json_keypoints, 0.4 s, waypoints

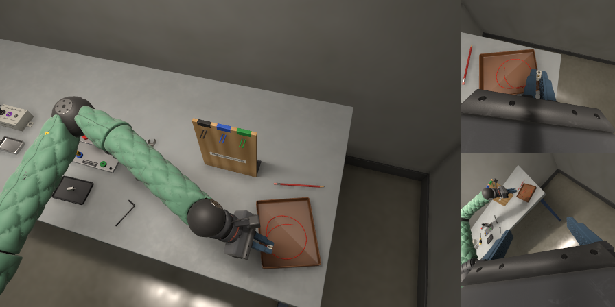R 747 -87 438, 17 78 -60, 80 -46 -37, 110. L 745 536 180, 71 -3 -70, -11 -99 -7, 9. Camera 745 319 1038, -15 49 -86, 98 17 -7
{"right": {"points": [725.9, -180.4, 509.7, 694.6, -56.3, 462.2, 799.1, -116.7, 413.7]}, "left": {"points": [659.2, 539.8, 264.0, 743.0, 521.6, 178.9, 746.2, 550.2, 180.8]}}

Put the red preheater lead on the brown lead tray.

{"right": {"points": [726.4, -180.2, 509.1, 695.1, -56.1, 461.8, 799.6, -116.3, 413.2]}, "left": {"points": [664.1, 526.3, 168.0, 749.5, 533.8, 83.5, 751.8, 552.7, 89.8]}}
